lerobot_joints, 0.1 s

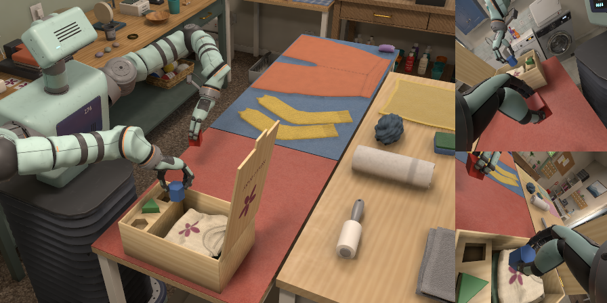R joints 123 66 -102 119 98 -44 51, 475 -61 186, 4 3 -100, 69 72 5, 34, tips 12 15 104, 18 61 105, 3 62 105. L joints 71 91 -53 123 148 -69 -7, 378 195 170, -22 -12 -97, -31 95 -4, 32, tips 13 -15 105, 17 -60 105, 4 -60 105. Torso joints 220. Base. Camera 1074 -869 1004, -39 71 -58, 89 46 -3
{"right_j1.pos": 122.7, "right_j2.pos": 65.8, "right_j3.pos": -102.1, "right_j4.pos": 119.2, "right_j5.pos": 98.1, "right_j6.pos": -43.5, "right_j7.pos": 51.2, "right_grip.pos": 43, "right_thumb_x.pos": 12.1, "right_thumb_y.pos": 15.0, "right_thumb_z.pos": 104.4, "right_index_x.pos": 18.5, "right_index_y.pos": 61.3, "right_index_z.pos": 105.2, "right_middle_x.pos": 2.7, "right_middle_y.pos": 62.4, "right_middle_z.pos": 105.3, "left_j1.pos": 70.7, "left_j2.pos": 91.1, "left_j3.pos": -52.7, "left_j4.pos": 122.9, "left_j5.pos": 148.4, "left_j6.pos": -68.7, "left_j7.pos": -6.8, "left_grip.pos": 40, "left_thumb_x.pos": 12.7, "left_thumb_y.pos": -15.3, "left_thumb_z.pos": 104.7, "left_index_x.pos": 17.3, "left_index_y.pos": -59.7, "left_index_z.pos": 105.1, "left_middle_x.pos": 3.7, "left_middle_y.pos": -60.2, "left_middle_z.pos": 105.3, "t1.pos": 219.8, "forward.pos": 0.0, "left.pos": 0.0, "turn_left.pos": 0.0}

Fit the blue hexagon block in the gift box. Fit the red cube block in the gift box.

{"right_j1.pos": 122.3, "right_j2.pos": 72.0, "right_j3.pos": -102.4, "right_j4.pos": 123.9, "right_j5.pos": 100.5, "right_j6.pos": -42.6, "right_j7.pos": 44.3, "right_grip.pos": 24, "right_thumb_x.pos": 12.5, "right_thumb_y.pos": 23.6, "right_thumb_z.pos": 103.3, "right_index_x.pos": 18.3, "right_index_y.pos": 56.2, "right_index_z.pos": 104.2, "right_middle_x.pos": 2.7, "right_middle_y.pos": 59.8, "right_middle_z.pos": 104.8, "left_j1.pos": 72.7, "left_j2.pos": 88.0, "left_j3.pos": -53.1, "left_j4.pos": 121.9, "left_j5.pos": 147.7, "left_j6.pos": -70.0, "left_j7.pos": -4.8, "left_grip.pos": 21, "left_thumb_x.pos": 13.5, "left_thumb_y.pos": -24.3, "left_thumb_z.pos": 103.5, "left_index_x.pos": 17.9, "left_index_y.pos": -55.4, "left_index_z.pos": 104.9, "left_middle_x.pos": 3.1, "left_middle_y.pos": -56.8, "left_middle_z.pos": 104.5, "t1.pos": 219.1, "forward.pos": 0.0, "left.pos": -0.1, "turn_left.pos": 0.0}
